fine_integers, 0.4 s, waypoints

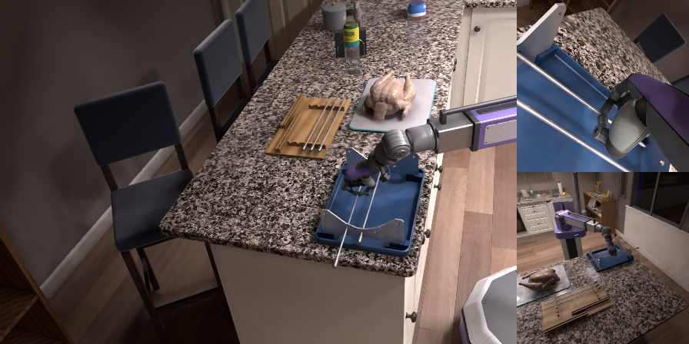R 548 436 53, 2 -4 -100, 96 29 1, 0, tips 18 39 103, 20 53 102, 7 33 73, -8 29 67, -16 30 59. Base. Camera -77 1456 1072, 57 -57 -59, -77 -62 -16
54823,43595,5257,18446,24971,-297,0,1757,3931,10349,2012,5349,10242,676,3266,7256,-762,2872,6675,-1644,3049,5882,0,0,0

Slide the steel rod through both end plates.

56138,39094,4871,18627,25224,12,0,1770,4231,10169,2050,5072,10084,675,3273,7256,-783,2876,6464,-1575,3062,5985,-8,4,1
